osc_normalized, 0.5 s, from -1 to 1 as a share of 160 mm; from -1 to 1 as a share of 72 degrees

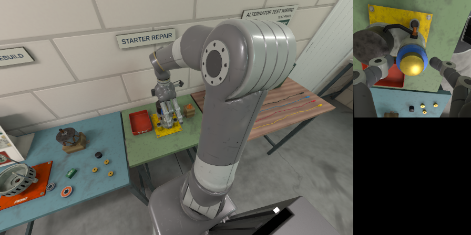R 499 -61 177, 0 0 -100, -100 3 0, 65, tips 0 -46 176, 30 125 157, 0 43 178, -30 125 157. Camera 9 122 721, 58 -29 -76, -45 -89 0

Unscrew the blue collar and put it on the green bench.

[0.000, 0.000, 0.000, 0.000, 0.000, -0.003, 0.41, 0.000, 0.060, -0.006, 0.000, -0.014, 0.009, 0.000, -0.075, -0.013, 0.000, -0.019, 0.013]
